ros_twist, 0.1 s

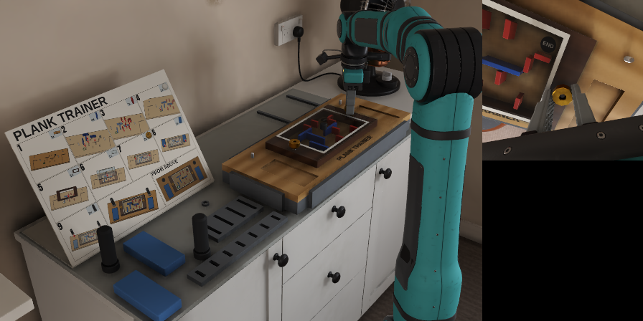R 644 -206 103, 0 1 -100, 86 -52 0, 26. Camera -563 661 792, 79 -35 -50, -42 -91 -3

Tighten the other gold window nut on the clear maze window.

twist: {linear: {x: 0.000, y: 0.000, z: 0.000}, angular: {x: 0.00, y: 0.00, z: -0.32}}
gripper: {position: 0.000}
